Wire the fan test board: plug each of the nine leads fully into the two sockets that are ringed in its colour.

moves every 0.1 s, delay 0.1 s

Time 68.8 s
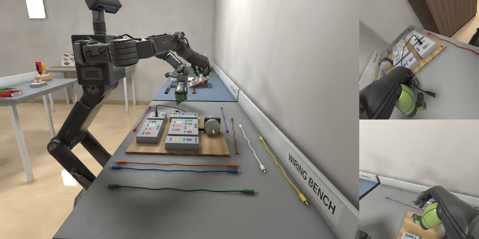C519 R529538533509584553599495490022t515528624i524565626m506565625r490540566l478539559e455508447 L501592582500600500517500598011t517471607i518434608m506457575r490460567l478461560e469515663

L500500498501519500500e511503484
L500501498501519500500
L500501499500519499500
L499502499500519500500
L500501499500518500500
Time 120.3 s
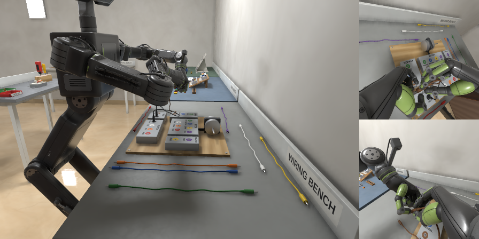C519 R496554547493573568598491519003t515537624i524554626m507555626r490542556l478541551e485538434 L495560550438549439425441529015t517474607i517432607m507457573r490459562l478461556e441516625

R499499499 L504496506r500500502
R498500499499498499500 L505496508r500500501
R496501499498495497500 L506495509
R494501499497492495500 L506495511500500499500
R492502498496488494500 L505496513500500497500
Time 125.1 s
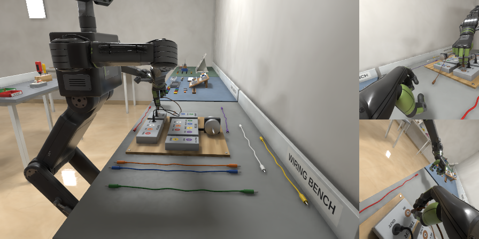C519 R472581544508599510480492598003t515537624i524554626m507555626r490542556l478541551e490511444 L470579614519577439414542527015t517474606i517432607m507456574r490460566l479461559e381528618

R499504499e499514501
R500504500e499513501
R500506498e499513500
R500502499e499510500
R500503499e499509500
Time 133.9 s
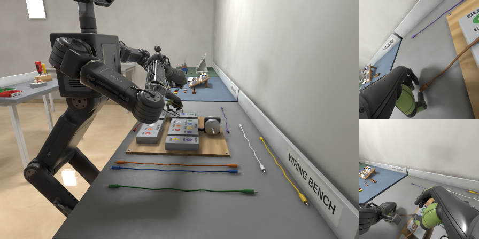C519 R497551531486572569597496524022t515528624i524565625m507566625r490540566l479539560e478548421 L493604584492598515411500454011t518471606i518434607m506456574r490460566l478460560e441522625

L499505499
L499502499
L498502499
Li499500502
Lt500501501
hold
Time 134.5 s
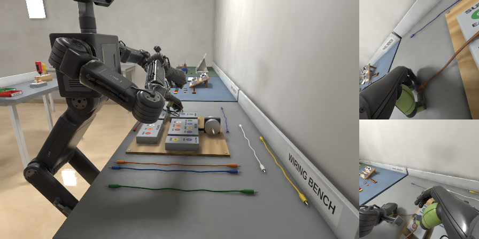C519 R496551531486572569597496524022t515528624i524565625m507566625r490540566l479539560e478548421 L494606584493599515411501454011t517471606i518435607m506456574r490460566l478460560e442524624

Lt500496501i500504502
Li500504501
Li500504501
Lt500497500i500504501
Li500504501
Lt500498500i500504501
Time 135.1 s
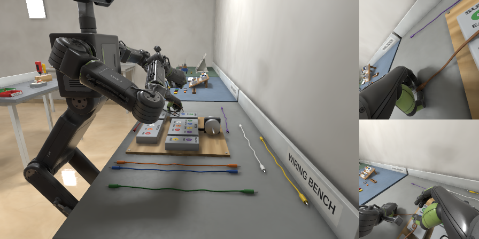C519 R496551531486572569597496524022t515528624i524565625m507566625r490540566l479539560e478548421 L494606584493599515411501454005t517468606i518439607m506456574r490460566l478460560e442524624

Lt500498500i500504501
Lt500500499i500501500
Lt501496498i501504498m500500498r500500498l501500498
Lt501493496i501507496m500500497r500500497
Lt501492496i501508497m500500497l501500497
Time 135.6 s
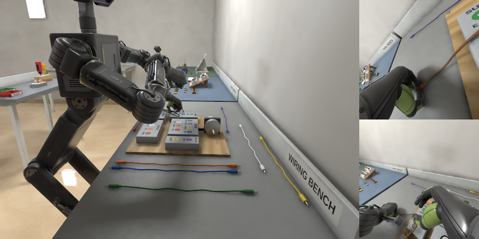C519 R496551531486572569597496524022t515528624i524565625m507566625r490540566l479539560e478548421 L494606584493599515411501454002t517466606i519442607m506456574r490460565l479460559e442524624

L497498499t501491496i501508497m500500497r500500497
L497494499m500500497r500500497l500500498
L499488499i501509496m500500497l500500498
R499499499 L501482499499501501500t501494498i501506498m500500497r500500497l500500498
L505477499496502502500t501497499i501504499m500500497l500499498
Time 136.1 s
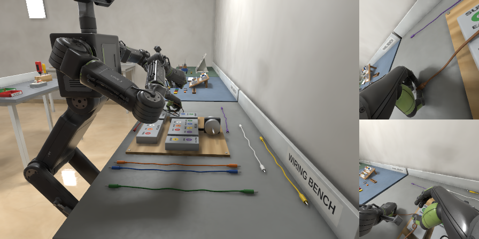C519 R497551531486572568597496524022t515528624i524565625m507566625r490540566l479539560e478548421 L493604584492599515411500454000t517465605i519443607m507456569r490460561l479460555e441523625

L509475497493503504500m500500497r500499497l500499498
L513474495490505506500i501504498m500500497l500499498
R499499500 L517473494488507507500t500496498l500499498
R499497505 L518472492487508507500m500499498r500499499
R498494511 L517473490486507508500
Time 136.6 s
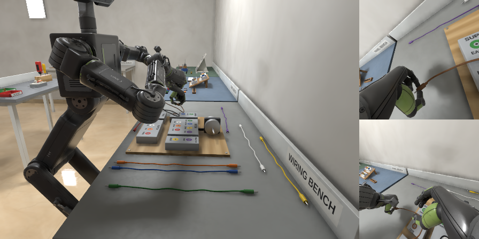C519 R497551531486572569597496524022t515528624i524565625m507566625r490540566l479539560e478548421 L499591582484599502409486462001t518465606i519443608m507456564r490459558l478459552e436517627

R498492518 L515474488486507508500
R498490523 L514474486486507508500r499499499
R497489525 L512474484486507508500
R497489525 L509475481486507507500
R498494521 L505477478486508507500
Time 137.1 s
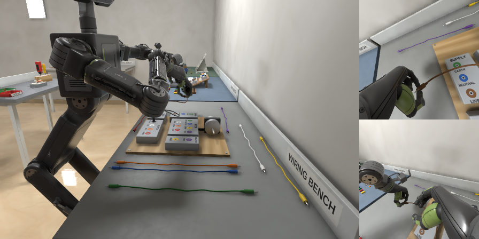C519 R496547542486572568597496524022t515528624i524565625m507566625r490540566l479539560e481546433 L508577574468593479409464481001t517465606i519443608m507455563r490458556l478459551e440515626

R499498516 L501478477486508508500e514497496
R500504508 L495481476487507508500e512496496
R500507500e499502499 L491483476487507508500
R501509495 L486485477486507508500
R501509493 L482487478486507508500
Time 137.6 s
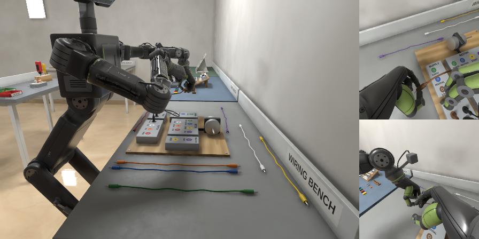C519 R496548549486572568597496524022t515528624i524565625m507566625r490540566l479539560e482546439 L507566562451579463414449504001t517465606i519443608m507455563r490458556l478459551e446514624

R500509493 L479490480487507508500t501496498i501504497r500499500
R500507493 L479492483488506507500
R500506494 L483494488491504505500
R500504496 L488495492494503503500i501506497
Rm500505502 L493496495496502502500t498495498i501508496
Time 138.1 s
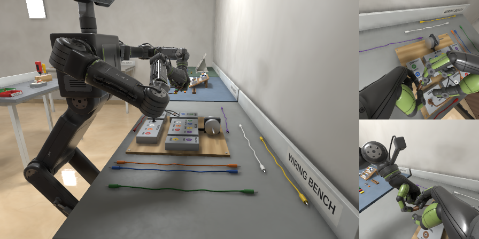C519 R497552546486571569597496524020t515528624i524565625m506561623r490540566l479539560e480548435 L497561552437562453423442526002t520465606i519441608m507455563r490457556l478458551e445514624

R500502500m500507503 Lt498494498i502510495
Lt498493497i502511494l500500499
Rm500509504 Li502512493
R498499499m500501500 Lt500491495
Rm500498499 Lt500494497i501506496r500500499
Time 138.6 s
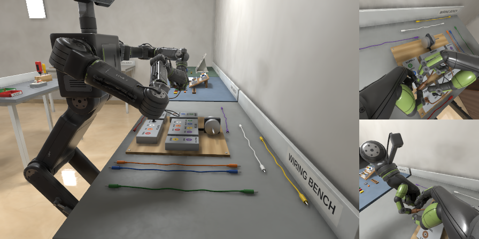C519 R497553546486572568597496524023t515528624i524565625m506567626r490540566l479539560e480549435 L495560551435559452425441529001t518465606i519443607m507455563r490457556l478458551e445515624

Lt500497499i501504498
L498500499
hold
Lt500496498
hold
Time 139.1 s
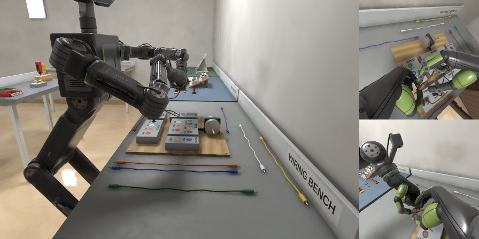C519 R497553546486572569597496524022t515528624i524565625m506566625r490540566l479539560e480549435 L495560551435559452425441529002t518466607i519443607m507455563r490457556l478459550e445515624

hold
R499500499503500501500
R499502499506499502500
R499504499509499503500
R498504499510499504500
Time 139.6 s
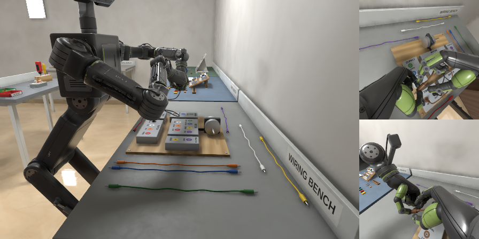C519 R497553546485568571597497524022t515528624i524565625m506566625r490540566l479539560e479551434 L495561551435559452425441529002t517466607i519443607m507455563r490457556l478459550e445515624

R498504499510499504500
R499503499508499503500
R499502499504499501500
Rr499500501
hold
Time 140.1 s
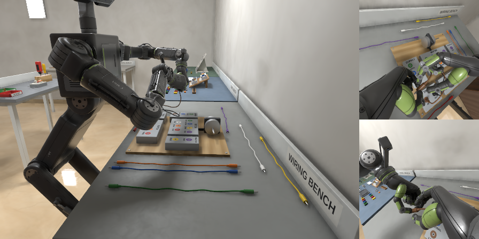C519 R497555546480556580597498526022t515528624i524565625m506566625r490540566l479539560e474558430 L495561551435559452425441529002t517466607i519443607m507455563r490457556l478459550e445515624

hold
Rt500504500i500495500m500495500
hold
Rt500504500i500494500m500495500r501500500
Rt500504500i500494500m500495500
Rt500504500i500494500m500495500
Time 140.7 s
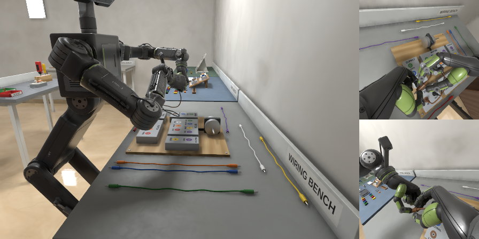C519 R497555546480556580597498526013t515532624i524560626m506561625r490540566l479539560e474558430 L495561551435559452425441529002t517466607i519443607m507455563r490457556l478459550e445515624

Rt500504500i500494500m500495500
Rt500504500i500494500m500495500
Rt500499500i500499499m500497500
Rt501508498i498494498m500496498r500500499l500500499
Rt502516495i497491497m499492496r500500497l500500497
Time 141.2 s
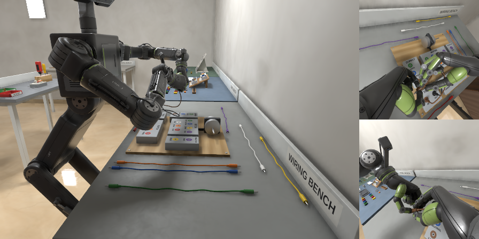C519 R497555546480556580597498526005t515534625i525554626m507555626r490540566l479539560e474558430 L495561551435559452425441529002t517466607i519443607m507455563r490457556l478459550e445515624

Ri498491497l501500497
Rr500500497
Rr500500497l501501498
Rt501515495l500500498
Rr500500497l500500498
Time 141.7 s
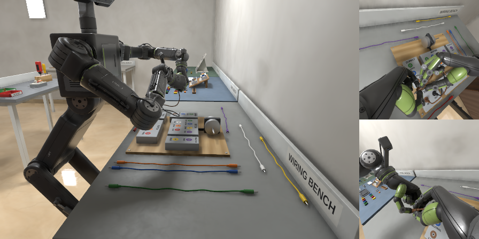C519 R497555546480556580597498526002t515536625i524553626m506553625r491540562l479539556e474558430 L495561551435559452425441529002t517466607i519443607m507455563r490457556l478459550e445515624

Rr500500497l500500498
hold
Rr499501498l500501498
hold
Lt501496498i500503498
Rr500501498l500501498 Lt500499499i500501499
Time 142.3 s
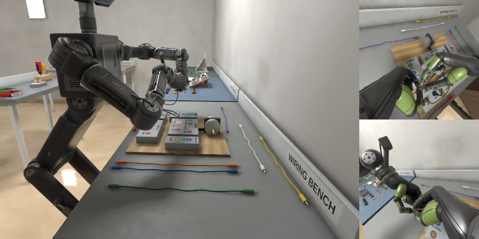C519 R497555546480556580597498526002t515536624i524553626m506553625r490541558l479541553e474558430 L495561551435559452425441529002t517466607i519443607m507455563r490457556l478459550e445515624

Lt500501500i500499500
Lt500503500i500497500
Rr500502499 Lt500505500i500496500
Lt500509501i499490500m500501504r500501504l501502502
Lt500506501i499492500m500502507l501502505
Lt500502499m500502508r500502507l500501504
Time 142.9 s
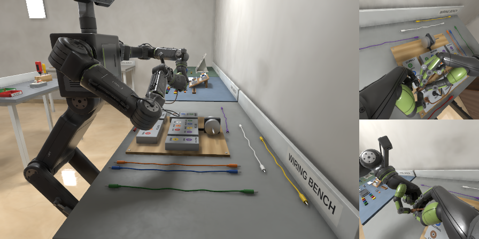C519 R497555546480556580597498526002t515536624i524553626m506553625r490543556l478541551e474558430 L495560551435559452424441529010t517471607i518438607m507455564r490458556l478459551e445515624

Lt500499499m500500506l500501506
L500498501m500499504r500500504
L502496504m500499503r500500502l501500504
L505494507r500500502l501500502
R499499500500499499500 L508492510501500499500
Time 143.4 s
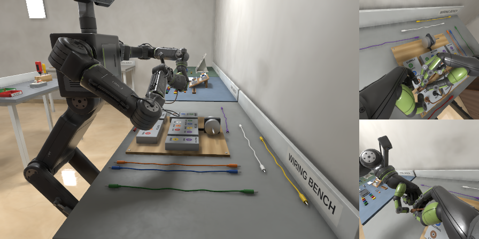C519 R497555546480556580597498526002t515536624i524553626m506553625r490543556l478541551e474558430 L496560552435559452425441529014t517473606i518432607m507456573r490459564l478461558e445514624

R499500499498497497500 L510491513500501497500r500500502
R499501498495495495500 L511492514500502495500
R499502498493493493500 L512494516500504492500
R499503497491490491500e513479496 L513495516499506488500
R498504497491489490500 L514498516499507486500
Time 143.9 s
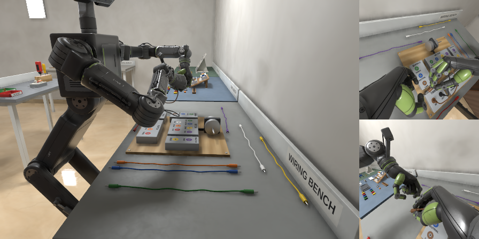C519 R497556546479561576595495531002t515536624i524553626m506553625r490543556l478541551e476554429 L501557558438563453422445531014t517473606i518432607m507456574r490459566l479461560e445514624

R498503497491489490500 L514500516499507485500
R498503497490489490500 L514502516499507484500
R498504497490489489500 L514504516499507484500
R497504498490489490500 L514506515499507484500
R497504498490490490500e509479503 L513507514499507484500
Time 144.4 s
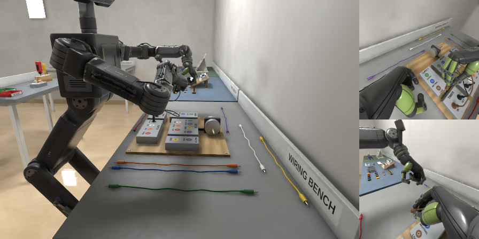C519 R496560544479579557583484554002t515536624i524553626m506553625r490543556l478541551e482543428 L511558569453578460415471544014t517473606i518432607m507456574r490459566l479461560e442514625

R498504497490490490500e509478504 L513508514499507484500
R498504497491489490500e507481505 L513508514499507484500
R497504498491489490500e506482506 L513510513499507485500
R497504498490489489500 L513510513499507485500
R497505498490489489500 L513511513499507484500
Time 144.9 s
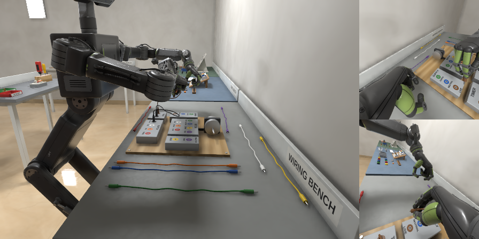C519 R495564543485592537567481572002t515536624i524553626m506553625r490543556l478541551e486532430 L519564578472589463417497556014t517473606i518432607m507456574r490459566l479461560e441516625

R497505498490489490500 L512511513499507484500
R497505499490489490500 L512512513499507484500
R498505499491490490500 L513512513499507484500
R497506499491490490500 L512512513499507484500
R497506499490490490500 L512511512499508484500
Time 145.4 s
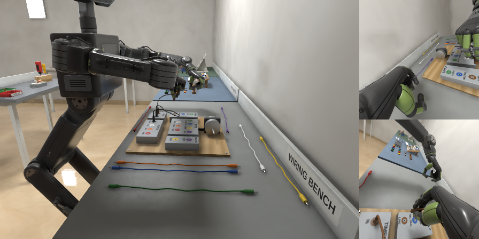C519 R495567542497598519549484586002t515536624i524553626m506553625r490543556l478541551e488524434 L527570584492592463427520565014t517473606i518432607m507456574r490459566l479461560e442519625

R497508499492491491500 L513511513499508484500
R498512499494493493500 L513511513499507484500
R498516499496496496500 L512511513500507485500
R498518499 L511510513500506486500
R499515499500499500500 L509507510499505489500
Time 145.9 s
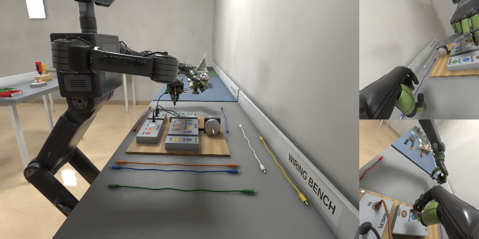C519 R495574541511599505532492594002t515536624i524553626m506553625r490543556l478541551e489521439 L536578593515590460448542574014t517473606i518432607m507456574r490459566l479461560e448526622

R499510499 L505504506500504492500
R499504499 L502501502500502496500
hold
hold
hold
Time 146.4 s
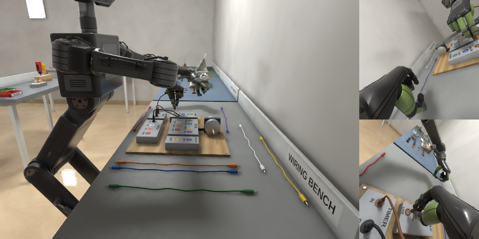C519 R495579541511599505531492595002t515536624i524553626m506553625r490543556l478541551e489524439 L540580596524587458457549576014t517473606i518432607m507456574r490459566l479461560e452530619

R499499499
hold
L500497499
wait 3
R499500500499500499500
R499501501497500499500
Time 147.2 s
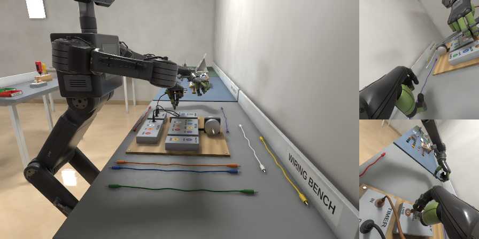C519 R495579541511599505531492595002t515536624i524553626m506553625r490543556l478541551e489525439 L540580596524587458457548576014t517473606i518432607m507456574r490459566l479461560e452530619

R499503501495500499500
R499505502494500498500
R499506502496500499500e499506509
R499505500498500499500e498512506
R499504499499500500500e497514503
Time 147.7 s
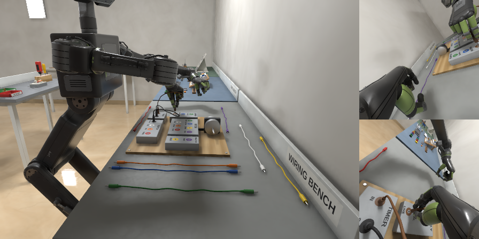C519 R495582542513599497531499595002t515536624i524553626m506553625r490543556l478541551e489524444 L540580596524587458457548576014t517473606i518432607m507456574r490459566l479461560e452530619

R499503499e497512503
R499503499e497511502
R499504498e497512502
Rt502516495i497491497
Rt502518493i497490496m500493496
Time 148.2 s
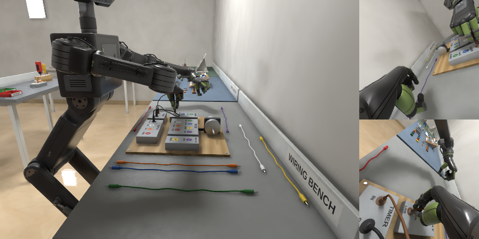C519 R495583542513599497531499595002t514536624i524553626m506553625r490543556l478541551e487531444 L540580596524587458457548576014t517473606i518432607m507456574r490459566l479461560e452530619

Rt503520493i497489496m500492496
hold
hold
R499503498499501500500m499491496
R499505498e497510502
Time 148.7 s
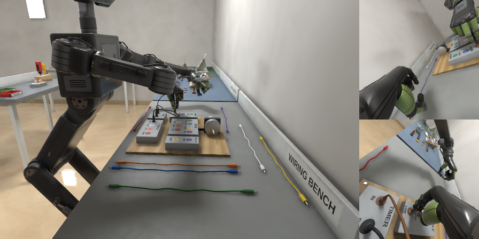C519 R495583542513599496531499595001t515537624i524553626m506553625r490543556l478541551e487531444 L540580596524587458457548576014t517473606i518432607m507456574r490459566l479461560e452530619

R500507497e496514501
R500510496499500501500e496514500
R500510496
R499512496
R499512496
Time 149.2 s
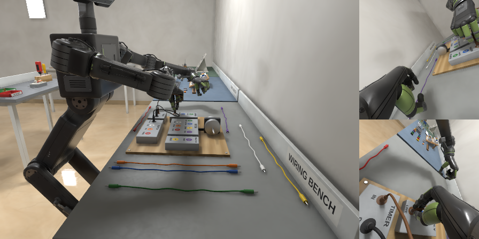C519 R495585542513599496531500595001t514537624i524553626m506553625r490543556l478541551e486536444 L540580596524587458457548576014t517473606i518432607m507456574r490459566l479461560e452530619

R500513496
hold
hold
hold
Rt503519493
R499508496t502513495i498495497m500497498r500499502l500499501
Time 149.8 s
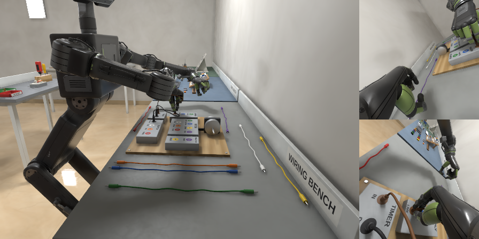C519 R495586542513599496531500595001t514537624i524553626m506553625r490543556l478541551e486536444 L540580596524587458457548576014t517473606i518432607m507456574r490459566l479461560e452530619

Rt501501499i500506500m501506500r500498506l501498505
Rt501492500i501511500m501512501r500498509l501497506
Rt501490501i501512500m500512501l501499507
R499501499499500500500t500490501i500509499m500510501r500499506l500500504
Rt500496500i498504499m500503500r499500504l500500503
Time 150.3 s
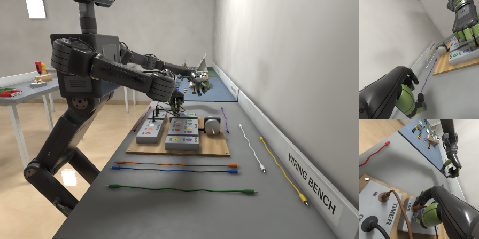C519 R495589541512599495532501595019t515530624i525564626m506565625r490541564l479539558e485537443 L540580596524588458457548576014t517473606i518432607m507456574r490459566l479461560e452530619

Ri498500500r499500504l500500501
Rm500498500
hold
R499498500
R499496500r500500499
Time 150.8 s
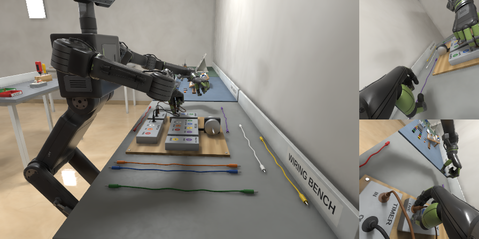C519 R495588542512599494531501595022t515528624i523566626m506565625r489540568l479539560e485537444 L540580596524587458457548576014t517473606i518432607m507456574r490459566l479461560e452530619

R499496500
R499496500r501500499
R499496500r501500499
R499494500
R499491499r500500499
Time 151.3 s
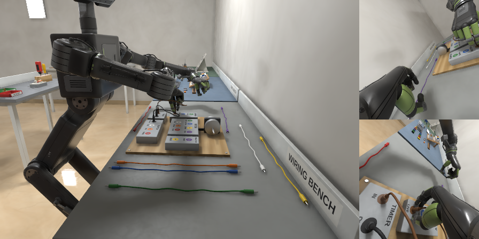C519 R495586542512599494531501595022t515528624i523566626m506565625r490540567l479539559e486536444 L540580596524587458457548576014t517473606i518432607m507456574r490459566l479461560e452530619

R498483498
R498474496
R498464494
R497457493e506475497
R496454493e507462497
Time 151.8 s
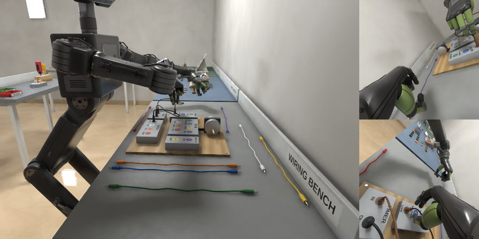C519 R495573540513599494531501595022t515528624i523566626m506565625r490540566l479539559e487531443 L540580596524587458457548576014t517473606i518432607m507456574r490459566l479461560e452530619

R496454492e506460496
R497455491e503469496
R497459489e502476494 Le501504499
R498468483501500500500
R499482477501500500500
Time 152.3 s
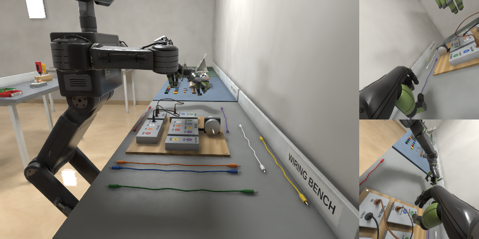C519 R493551536513599494531501595022t515528624i523566626m506565625r490540566l479539559e490513440 L540580596524587458457549576014t517473606i518432607m507456574r490459566l479461560e452530618

R501491478
R501500482501500500500
R500502490
hold
hold
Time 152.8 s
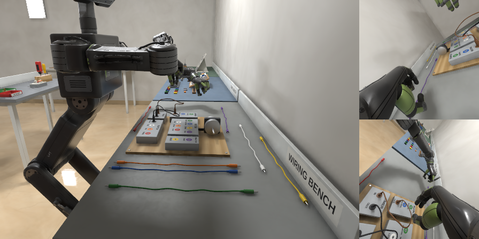C519 R494548527513599496532499595022t515528624i523566626m506565625r490540566l479539559e489512430 L540580596524588458457548576014t517473606i518432607m507456574r490459566l479461560e452531619

hold
hold
Rt500496501i500506501m500497497
Rt499484503i498519503m499485486
Rt500470501i497531501m499479469
R499499499t500466498i493532497m500483457
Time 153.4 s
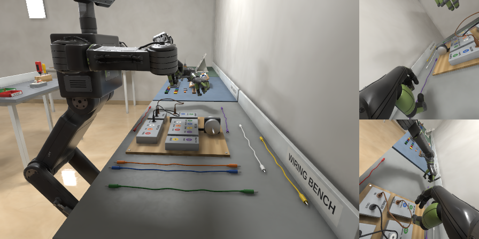C519 R494548527513599496531500595028t515523626i523573627m506560621r490540566l479539559e489512430 L540580596524587458457548576014t517473606i518432607m507456574r490459566l479461560e452531619

Rt501475496i494521495
Ri495510497m501500482
Rm500501493
hold
hold
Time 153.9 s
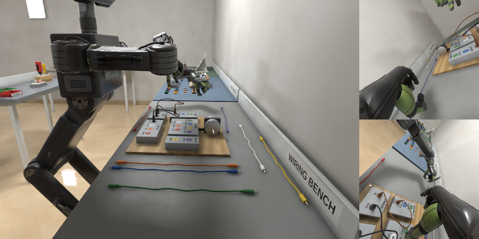C519 R494548527513599496531500595070t515488623i515605624m506544576r490540566l479539559e489512430 L540580596524587458457548576014t517473606i518432607m507456574r490459566l479461560e452531619

Li500500501
Lt501504506i499495508m499500507
Lt501515515i500482517m498494526
Lt500528517i503469516m498470545
Lt500532510i504472508m497445542
Lt499523503i506482500m499451524
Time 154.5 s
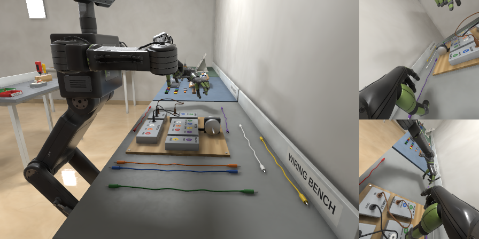C519 R494548527513599496532500595071t515488623i515606624m506544575r490540566l479539559e489512430 L540580596524587458457548576055t518494623i518406626m503442612r490459566l479461560e452531619

Lt498511499m503465505
Lt497505499i503497499m503484500
hold
hold
hold
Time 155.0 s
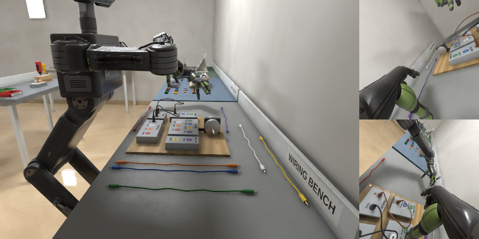C519 R494548527513599496532500595071t515488623i515606624m506544575r490540566l479539559e489512430 L540580596524587458457548576096t515512623i523396625m506394626r490459566l479461560e452531619

R502501494500501500500t500514502i500486502 L498497495500499501500t500492501i500508500m500508499
R506503488500503500500t500516500i500482499 L498496490499498502500t500488501i500512500m500512499
R511505481501506500500t500515497i500485496 L498494483498497503500t500485501i500511500m500511500e493502502
R516507475501508500500t500511491i500487486 L498492477498496504500t500487500i500511500m500513500e491503503
R519509470501509500500t501512484i501489485 L497491474497495505500t500487500i500513500m500512500e491502503
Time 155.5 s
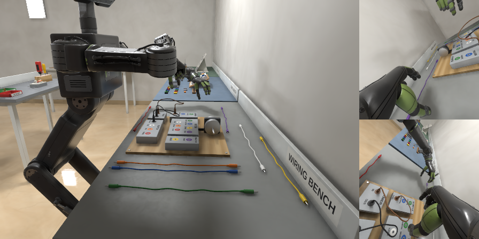C519 R498550522512599496537499593045t516505622i515587622m506544575r490540566l479539559e488514426 L540579591522587457453548574077t515499624i523408625m506405625r490459566l479461560e450531620

R519509468501510501500t500511486i501490488 L497491473497495505500t500487500i500512500m500512500
R520508469501510501500t500511491i501491495 L498491473497495505500t500488500i500511500m500512500
R520509469500509501500t500510497i501491499 L498491473497495505500t500489500i500512500m500512500
R520508469500509500500t502511499i501495500 L497492473497494505500t500491500i500512500m500512500
R520508468501510500500t501508499i500495500 L497491472497494505500t500491500i500505500m500511500
